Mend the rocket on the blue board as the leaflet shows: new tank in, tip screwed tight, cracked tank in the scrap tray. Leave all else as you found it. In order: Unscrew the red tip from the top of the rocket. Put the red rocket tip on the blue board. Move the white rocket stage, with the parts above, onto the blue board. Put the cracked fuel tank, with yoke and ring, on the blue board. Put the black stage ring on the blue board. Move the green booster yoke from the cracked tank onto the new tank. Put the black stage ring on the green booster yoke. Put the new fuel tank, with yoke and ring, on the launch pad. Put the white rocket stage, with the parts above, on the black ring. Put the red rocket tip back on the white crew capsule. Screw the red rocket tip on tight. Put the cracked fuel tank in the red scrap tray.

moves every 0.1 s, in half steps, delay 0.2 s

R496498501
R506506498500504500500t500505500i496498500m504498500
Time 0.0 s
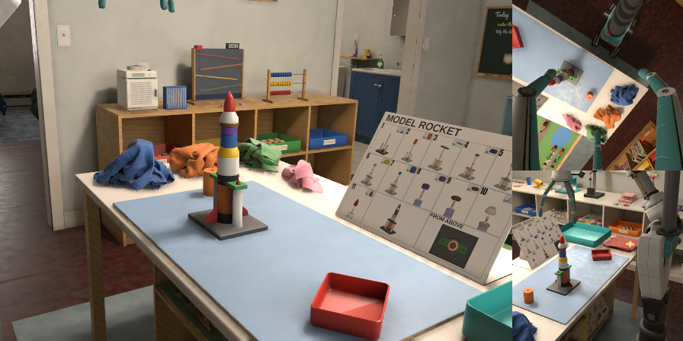C516 R438486539500600500444500583175t500404700i583548700m417548700e448429452

R522520492500508500500
R540536487500514500500t500509500i492495500m508495500
R551544483500518500500t500501500i498499500m502499500
R559550480500520500500t500514503i482489504m518489504
R559550480499522498500t500502500i499499500m501499500
R559552480500522500500t500506499i496498499m503498499
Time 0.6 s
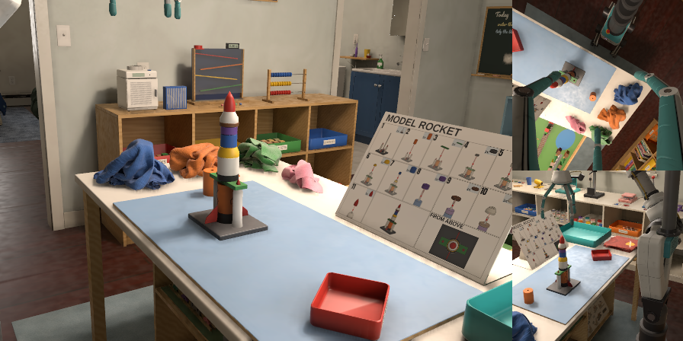C516 R443491537500600500449500586162t500412700i576544700m424544700e451431449

R561552479500522500500t500506498i498499497m502499497
R561552481500520500500t500510500i493496499m507496499
R561552479499520498500t500511499i491495499m509495499
R559550480499520498500t500511500i490494500m510495500
R559552480499522498500t500511500i490494500m510494500
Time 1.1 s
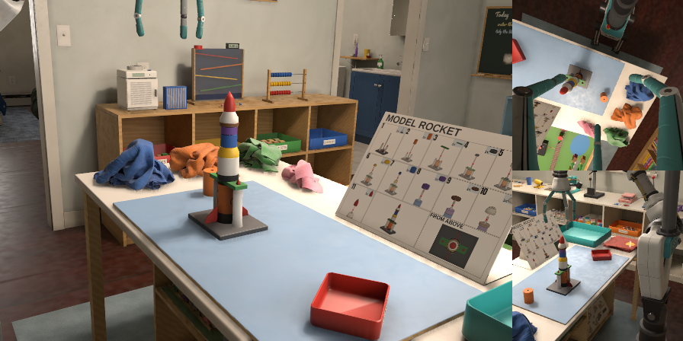C516 R456501533499600500463500593137t500425700i565537700m435537700e457436444

R559550482500522500500t500512500i489494500m511494500
R561552479500522500500t500512500i490494500m510494500
R561552481500522500500t500512500i489494500m510494500
R561552479499522498500t500512500i489494500m511494500
R559550480499520498500t500512500i490494500m510494500
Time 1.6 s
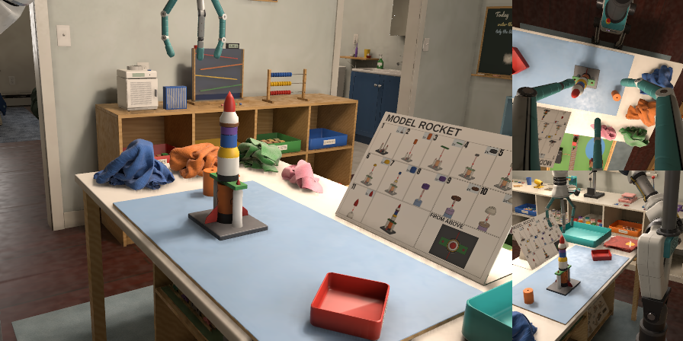C516 R468512529499600500476500597100t500444700i549528699m451528699e461441440

R559550480499520498500t500512500i490494500m510494500
R557548481500520500500t500512500i490494500m510494500e516524485
R551544483500518500500t500512500i490494500m510494500
R538532488502514499500t500510500i490494500m510494500
R521518492i496498500m504498500
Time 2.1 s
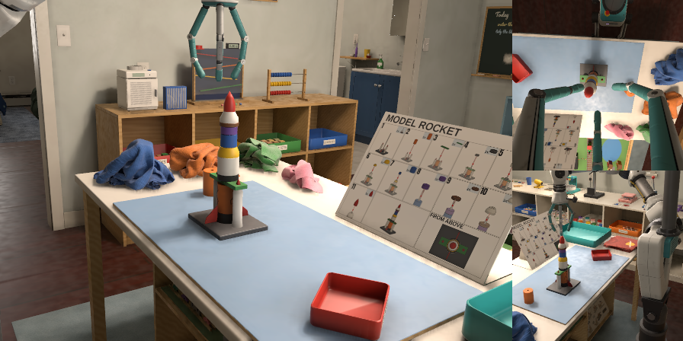C516 R481522525500600500491500600061t500464700i532519700m467519700e465446437

R507506497i496498500m505498500
R500500500499502498500t500509498i489494497m511494497
Rt500517495i479488493m521488493
Rt500502500i497498500m503498500
Rt500491502i509505503m491505503
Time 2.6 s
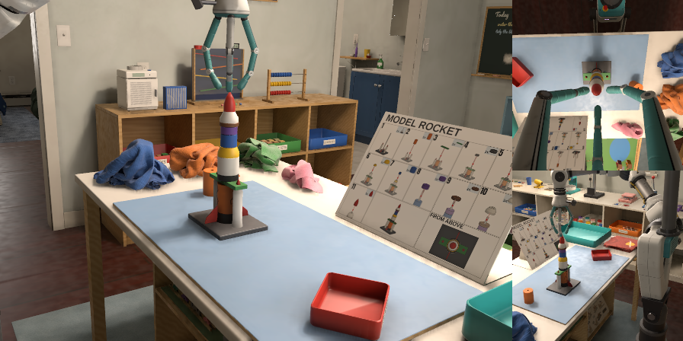C516 R486527523500600500497500600035t500477699i521512699m479512699e466448436

hold
hold
hold
hold
hold
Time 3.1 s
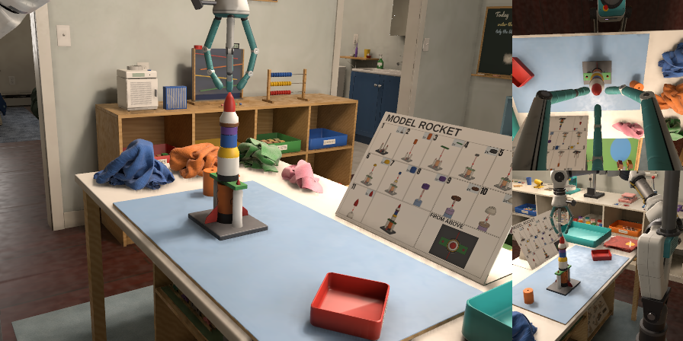C516 R486527523500600500497500600037t500475699i521512699m478513699e466448436

hold
R494496500
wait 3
R496496501
hold
hold
R497512499
R501526497
R500546496
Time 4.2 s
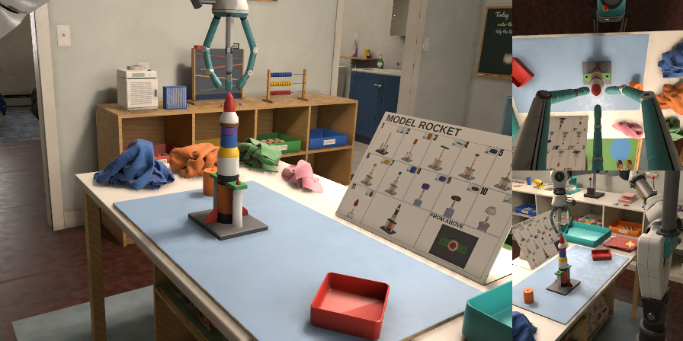C516 R486526523500600500497500600037t500475699i521512699m478513699e466447436

R499554498
R497550499
R496540501
hold
hold
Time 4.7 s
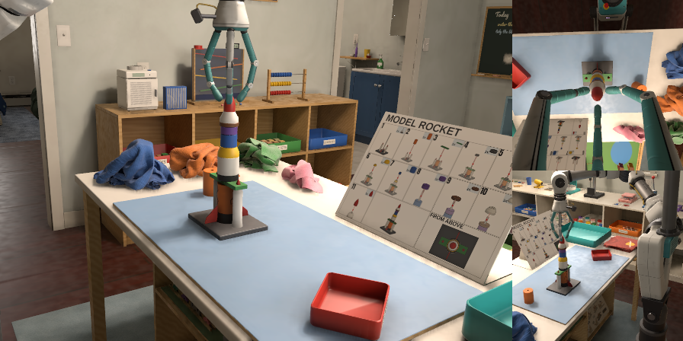C516 R486535523500600500497500600037t500475699i521512699m478513699e468451436

R496502500
Rt500502500i498499500m502499500
Rt500508500i493496500m507496500
Rt500502500i498499500m502498500
Rt500508498i489494497m511494497
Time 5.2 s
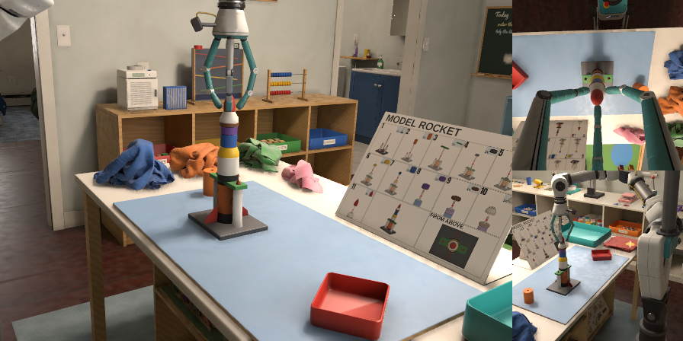C516 R486538523500600500497500600036t500475699i521512699m478513699e469452436

Rt500503500i498499500m502499500
Ri498499501m498501501
Rt500504499i494497498m507496498
Rt500512495i484490493m518489493
Ri484490493
Rm516491494
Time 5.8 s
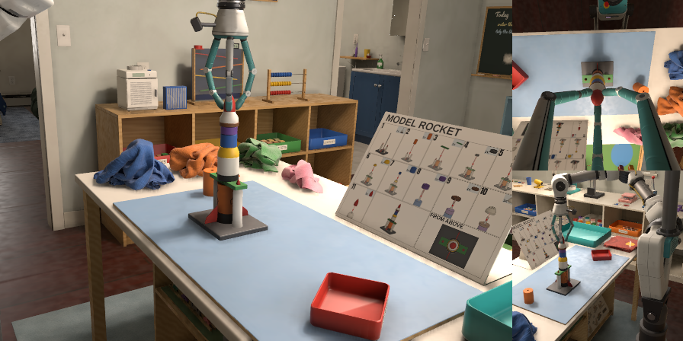C516 R486538523500600500497500600021t500483699i514508698m485509699e469452436

Ri485492494m515491494
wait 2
R498496501500486500500
R498496501500472500500
R498498501500456500500
R498496501500446500500
R498496501500446500500t500512497i485489494m517491494
R498496501500450500500t500514495i484486492m521491492
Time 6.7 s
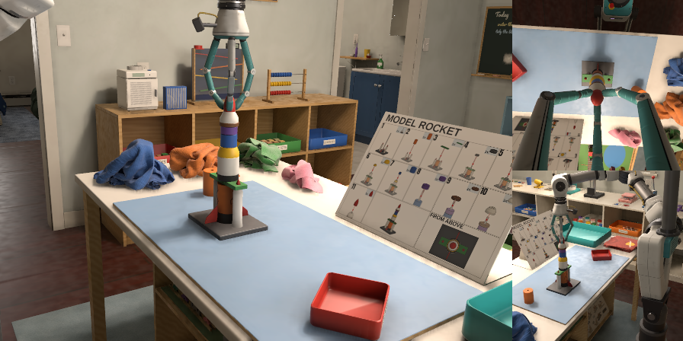C516 R486538523500600500485500599020t500483698i513509698m484508699e469453436

R499496503500466500500t500517494i481485491m524490491
Ri480484490m525490490
hold
Rt500517494i480484490
hold
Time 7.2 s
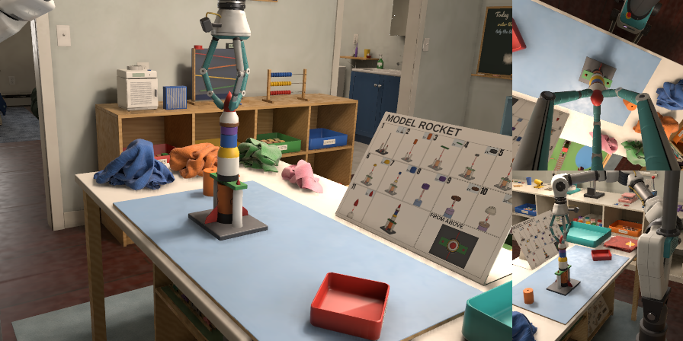C516 R486538522499600500458500591020t500483698i512508698m484508698e470455435

hold
R498496501501470497500
R498496501502438499500e505508496
R498496501500402500500i480483490m524490491
R499496503500378500500
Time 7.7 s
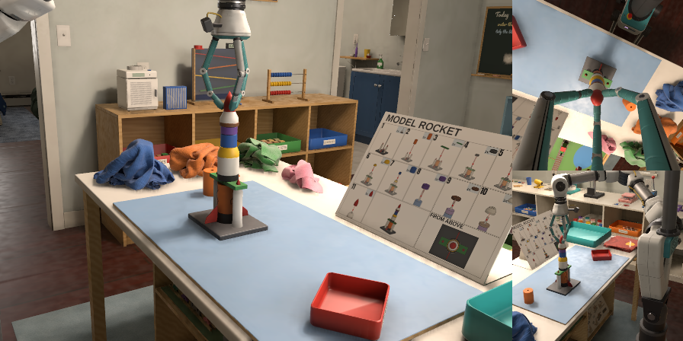C516 R486538522500600500454500589020t500483698i512508698m485508698e470455435

R499496503500362500500
R497496503500356500500
R497496503502352499500
R496496501502352499500e511526496
R496496501502352499500
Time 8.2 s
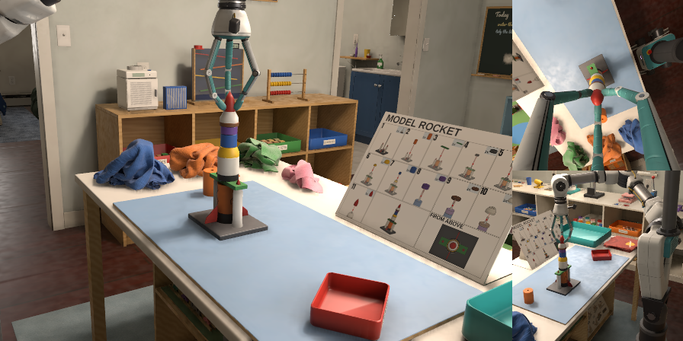C516 R486538522500600500404500530020t500483698i514507698m486509698e472459435

R496496501499352498500i476486489m520487491
R497496503499352498500
R497496503500352500500e508520499
R497496503500352500500
R494496502500352500500
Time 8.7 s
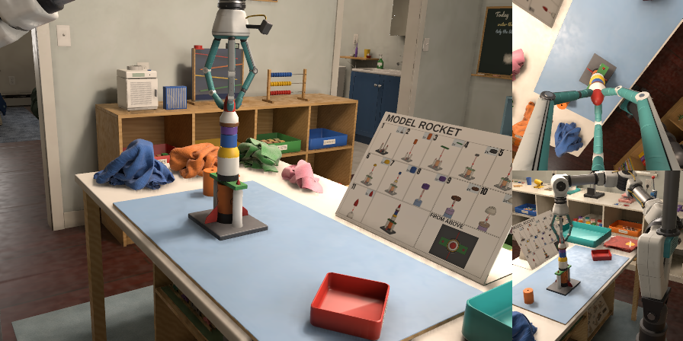C516 R486538522500600500424500435020t500483698i514507698m487509698e475464434

R494496502502350499500
R494496502500350500500m520486491
R494496502500352500500e507522497
R494496502500352500500
R494496502500352500500
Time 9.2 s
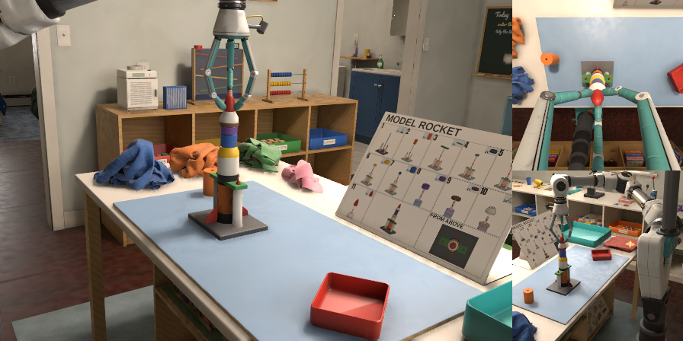C516 R486538522500600500516500401020t500483698i514507698m486509698e476468434

R494496502500352500500e506518498
R494496502500352500500
R494496500500352500500
R494496500500352500500e506518498
R496496500500352500500
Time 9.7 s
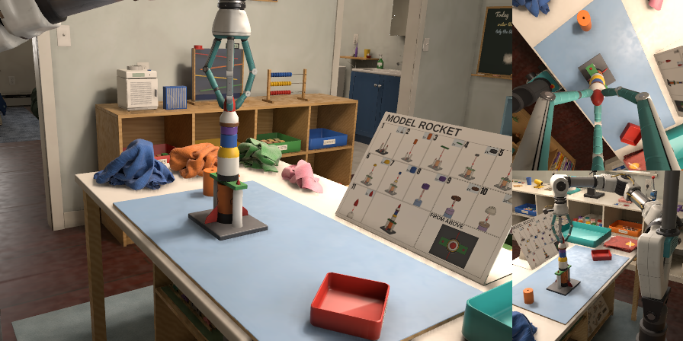C516 R486538523500600500592500461020t500483698i513507698m486509698e477471434

R496496500500352500500
R496496500500354500500
R496496500498366501500e503510501
R496496501498388501500t500512496i482489492m516489494
R496496501500424500500t500504499i494496498m505496498
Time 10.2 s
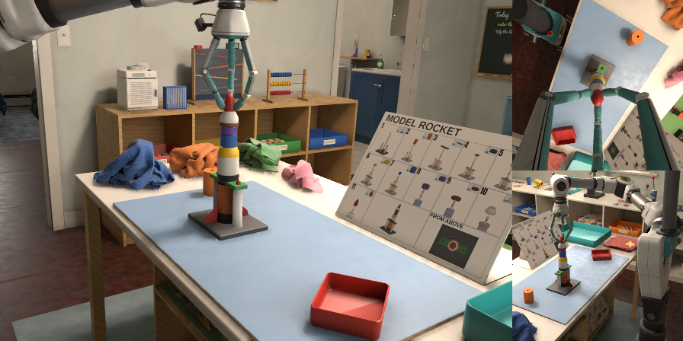C516 R486538523500600500582499557020t500483698i513507698m486509698e478475434

Rt500499500i501500500m500501500
R497498499500484500500t500499500i502500500m500501500
Rt500499500i502501500m500502500
Ri501500500
R496498501
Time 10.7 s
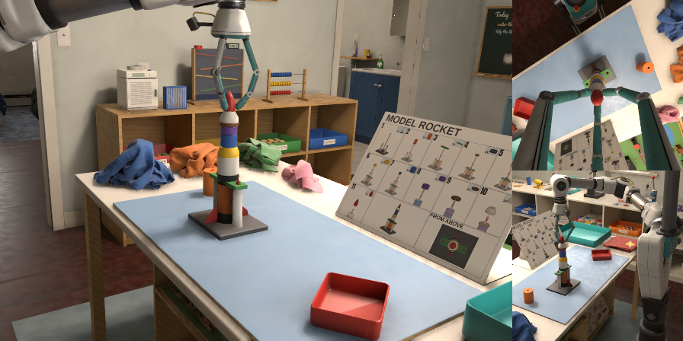C516 R486537523500600500543500590024t500481698i515508698m484509699e478475435

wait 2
R496498501500530500500
R498498501500562500500
R498496501500600500500
R497496499500624500500
R496496500499638498500e496486495
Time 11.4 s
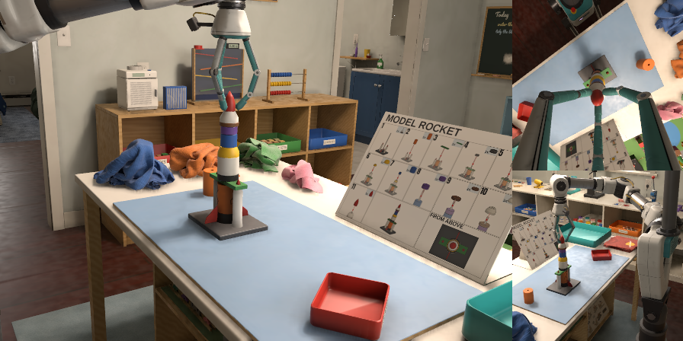C516 R486538523500600500554500584025t500481698i516509698m484511699e478475435

R496498500499644498500
R496498501500648500500t500501500
R496498501500648500500e496486495
R498498501500650500500
R496496501500648500500
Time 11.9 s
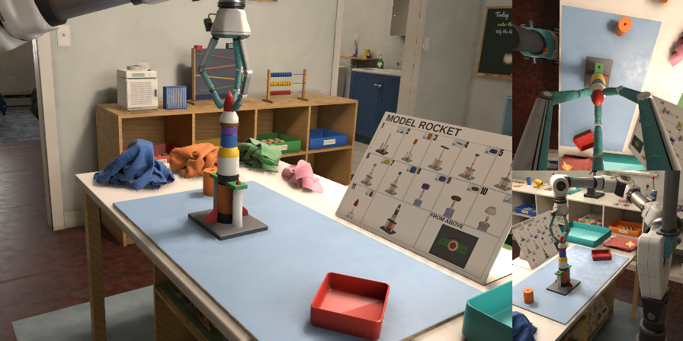C516 R486537523500600500600500509025t500481698i516508699m484511699e478473435

R496496500500650500500e495484498
R496498500500648500500
R497498499499650498500
R496496501499648498500
R496498501499648498500i498500499e494482500
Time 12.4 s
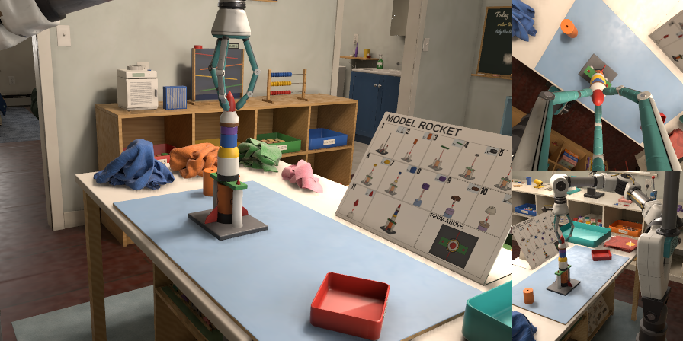C516 R486537523500600500560500420025t500482698i517508699m484511699e477469434

R496498501500648500500
R496498500500650500500i497500499
R496498500500650500500e492480497
R496496501500650500500
R496496501500648500500
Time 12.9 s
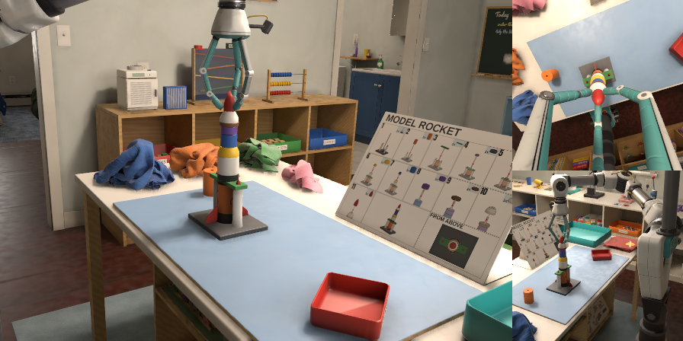C516 R486538523500600500463500407025t500482698i517509698m484511699e475466434

R496496501500648500500t500501499
R496498501499648498500i497500499e490478497
R496498501499650498500
R496498501500650500500i497499500
R496498501500650500500i497499500e487474501
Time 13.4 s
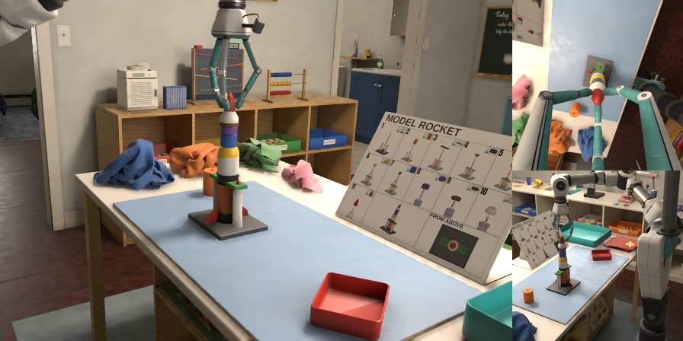C516 R486537523500600500402500482025t500481698i516509698m484511699e474462434

R497498499500650500500
R497496499500648500500t500502500
R498496501500646500500t500502500
R496498501500632500500
R499498503500612500500t500497502i501501501m501498501
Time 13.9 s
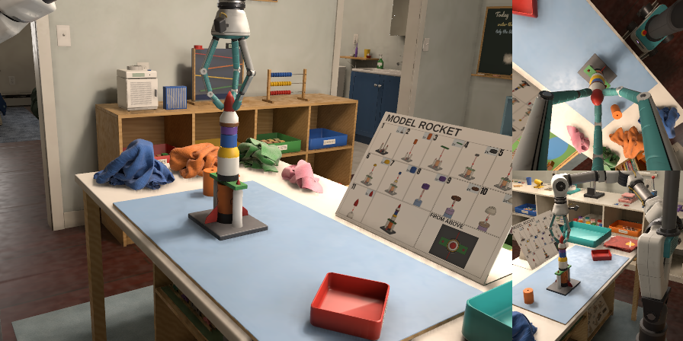C516 R486537523500600500434500575025t500481698i515509698m484511699e471456435

R496498501500576500500t500496502i502501501m503497501
Rt500498501m499499500
Rt500508497i490494497m509494496
Rt500517495i480488493m519489492
Rt500520493i475485489m525485489
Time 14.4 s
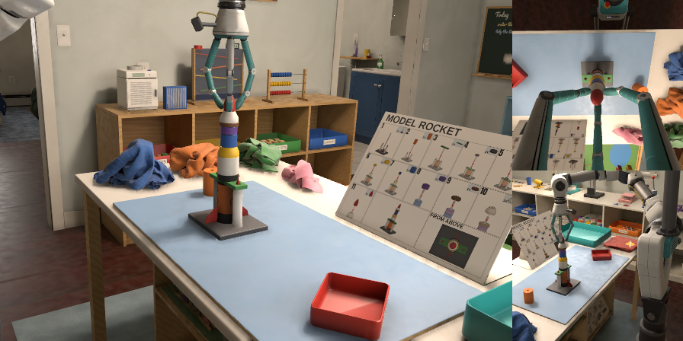C516 R486538523500600500497500600027t500478700i516510699m484509700e469453436

R497496499500494500500t500512496i484491493m517490493
R497496499500470500500i485491494e502504495
R498496501500438500500
R498496501500402500500i484490494
R498496501500374500500
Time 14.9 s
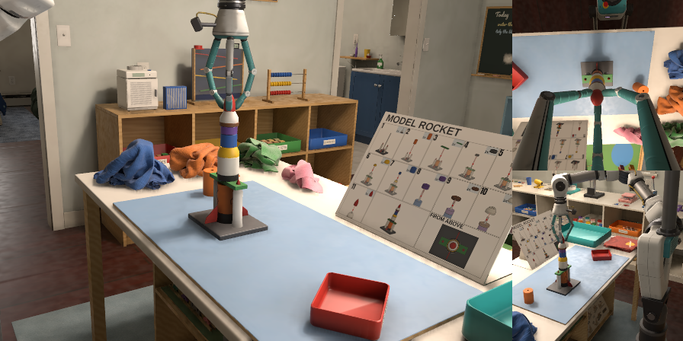C516 R486538523500600500495500600020t500482698i513508699m486509699e469453436

R498496501500358500500t500513496i483490493m518490493
R498496501499352498500i482489492m519489492e513526495
R498496501501350497500
R498496501502350499500t500515495i479488491m521487491
R498496501500348500500t500517494i476486489m524486489
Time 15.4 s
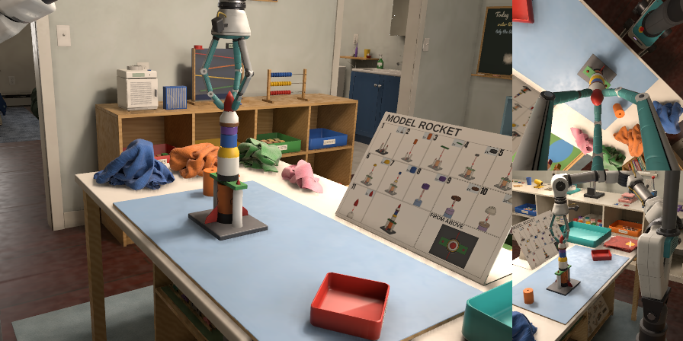C516 R486538523499600500425500566020t500482698i513508699m486509699e472457435

R499496503500348500500t500518494e511526496
R497496503499348498500m524485489
R497496503499348498500t500517495
R497496503500348500500
R497496503500348500500e509524496
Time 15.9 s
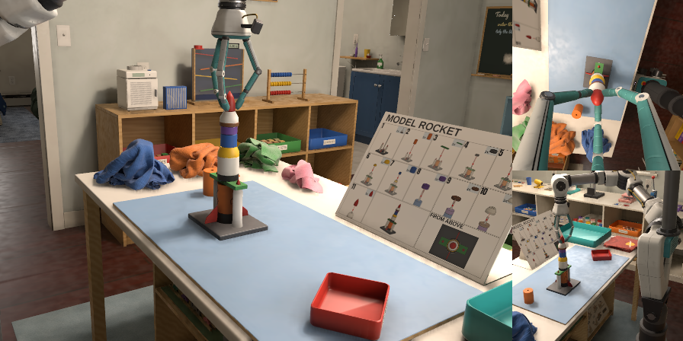C516 R486538522500600500405500469020t500483698i513508699m486509699e474462434

R494496502500348500500
R494496502502348499500
R494496502500348500500
R494496502500348500500e507520495
R494496502500348500500
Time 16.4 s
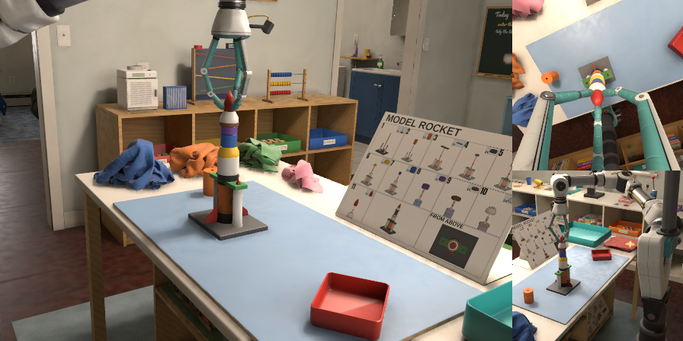C516 R486537522500600500479500402020t500483698i513508699m486509699e476466434

R494496502500348500500
R494496502500348500500
R494496502500348500500e506518498
R494496502500348500500
R494496500500348500500
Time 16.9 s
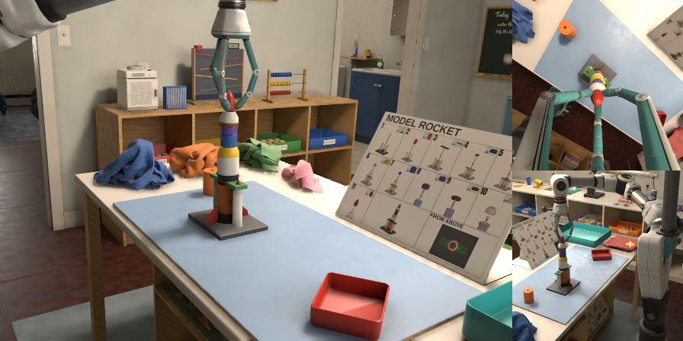C516 R486537522500600500573500432020t500483698i513508699m486509699e477470434

R494496500500348500500
R494496500500348500500e505518502
R496496500500348500500
R496496500498352501500
R496496500498364501500e503512503
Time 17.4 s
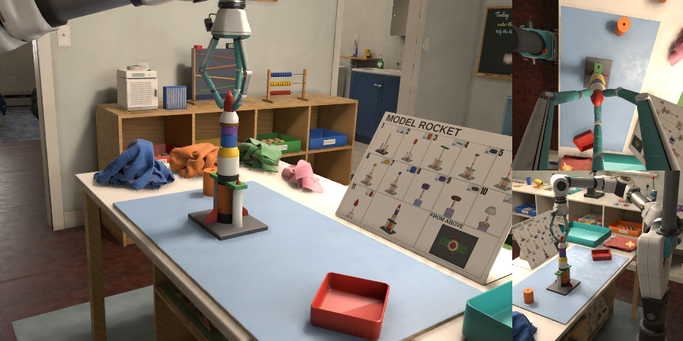C516 R486537523500600500596500529020t500483698i513508699m486509699e478474434

R496496500500386500500t500512496i482489492m518489492
R496496500500422500500t500504499i494496498m506496498
Rt500499500i501500500m500501500
Rt500499500i501500500m499501500
Rt500498500i502500500m499501500
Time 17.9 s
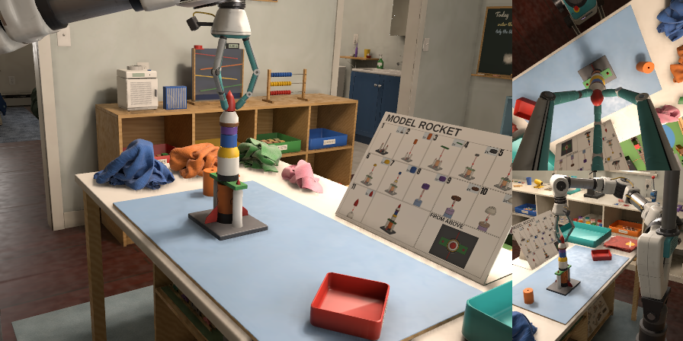C516 R486537523500600500540500592020t500483698i513509699m485509699e478476435

Ri502500500
Rt500499500
R498498501500502500500t500501500
hold
hold
Rt500499500i501501500m499501500
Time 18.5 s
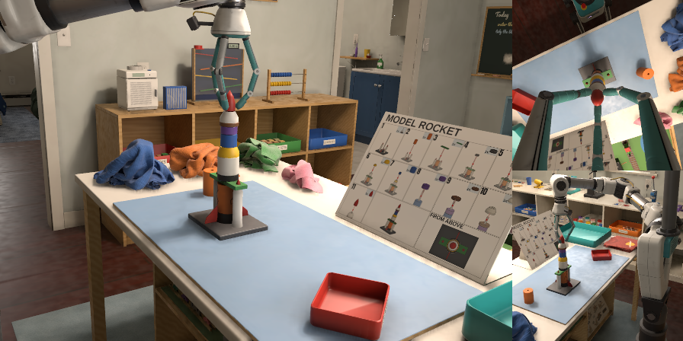C516 R486537523500600500533500594026t500480698i516510699m483510699e479476435

hold
hold
R496498501499530498500t500499500i502501500m499500500
R496498501499562498500t500498501m499500500
R496496501499600498500i502500500m499500500
R496496501500624500500e497488497
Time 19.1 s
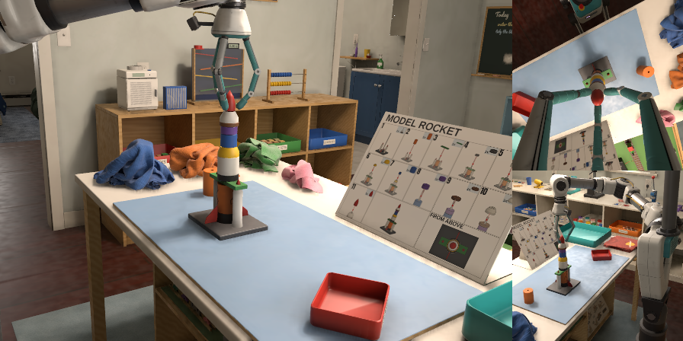C516 R486537523500600500540500591029t500479698i518511699m482511699e479476435

R496496500500640500500m499500500
R496498501500648500500
R496498501500650500500
R498498501500652500500e496486495
R497498499500652500500
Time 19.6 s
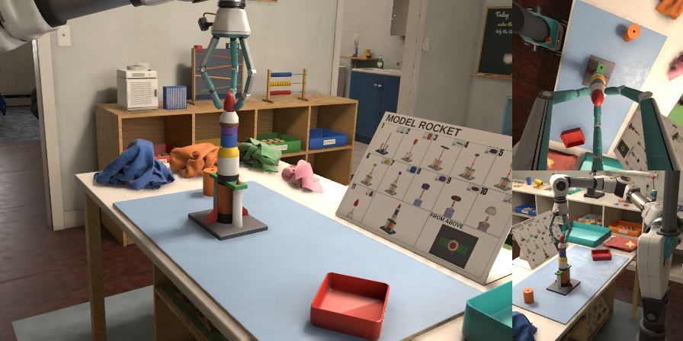C516 R486537523500600500596500528031t500478699i519511699m481511699e478474435

R497498499499652498500
R496496501499652498500
R496498501499652498500e494482496
R496498501502652499500
R496498500502650499500
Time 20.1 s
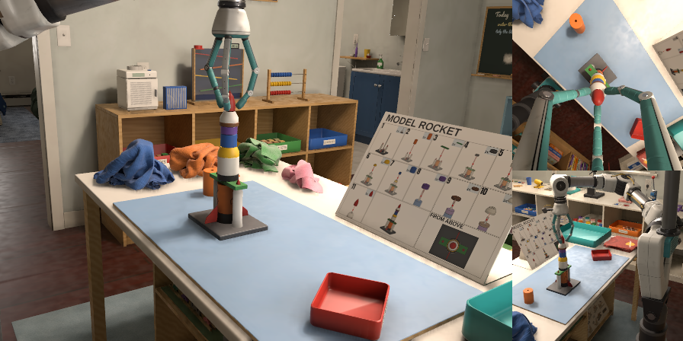C516 R486537523500600500573500431031t500478699i519511699m480511699e477471435

R496496500500650500500
R498498501500650500500e493482498
R498496501500652500500
R496496501500652500500
R496496500500652500500
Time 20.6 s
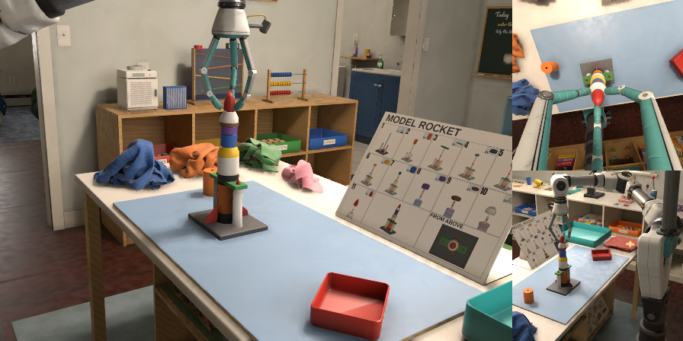C516 R486537523500600500478500402031t500478699i519511699m480511699e476467434

R496498501500652500500e492478501
R498498501500652500500
R498498501500652500500
R496498500500652500500
R498498501500650500500e488474502
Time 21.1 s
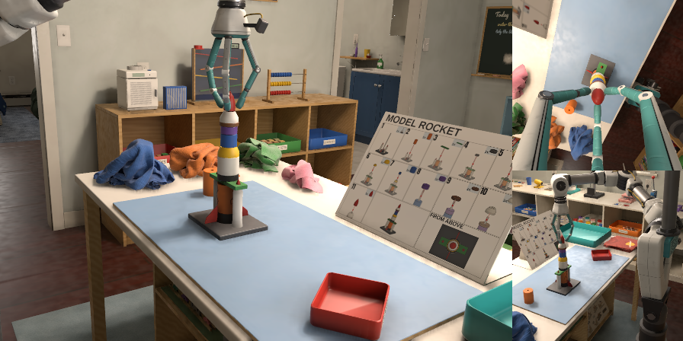C516 R486537523500600500405500469031t500478699i519511699m480511699e474462434

R498498501498650501500
R496496501500652500500
R496496500500652500500
R497496499500650500500
R497498499500636500500e487476505
